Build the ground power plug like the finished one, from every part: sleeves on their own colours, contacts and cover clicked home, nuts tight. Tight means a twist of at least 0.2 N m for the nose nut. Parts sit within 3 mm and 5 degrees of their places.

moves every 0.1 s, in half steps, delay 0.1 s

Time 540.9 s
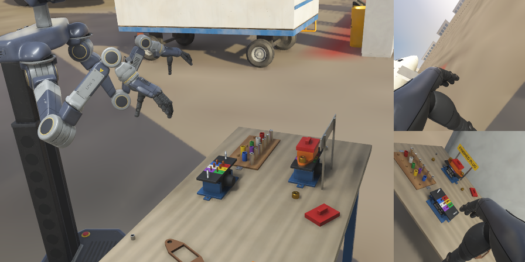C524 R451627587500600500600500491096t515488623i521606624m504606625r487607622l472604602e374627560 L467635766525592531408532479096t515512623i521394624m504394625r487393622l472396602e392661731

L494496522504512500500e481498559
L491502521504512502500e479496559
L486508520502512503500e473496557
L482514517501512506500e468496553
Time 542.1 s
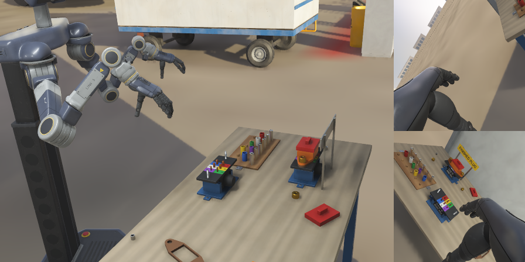C524 R451627587500600500600500491096t515488623i521606624m504606625r487607622l472604602e374627560 L454647776519596523402518504096t515512623i521394624m504394625r487393622l472396602e369660763

L462536502489504513500e456494516
L462534499488504512500e459496512
L461534497488504512500e459496510
L464530498489504509500e463496508
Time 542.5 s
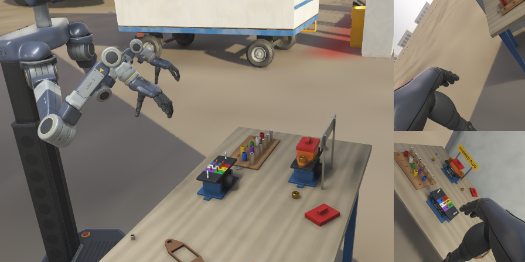C524 R451627587500600500600500491096t515488623i521606624m504606625r487607622l472604602e374627560 L446655776510598514401509507096t515512623i521394624m504394625r487393622l472396602e359659766

L467526496489502509500e468496505
L469524495489502509500e472496504
L474520494491502508500e476496502
L479516496491502505500e479498500
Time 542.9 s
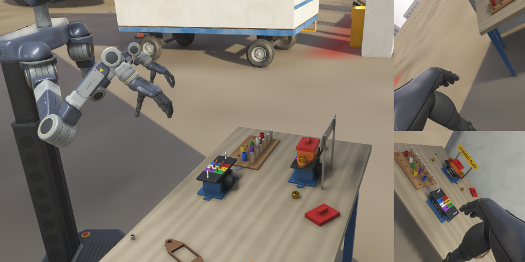C524 R451627587500600500600500491096t515488623i521606624m504606625r487607622l472604602e374627560 L438662774504600506400503508096t515512623i521394624m504394625r487393622l472396602e351658767

L482512497493500504500e484498500
L485508497495500503500e488498503
L489504497e492498502
hold
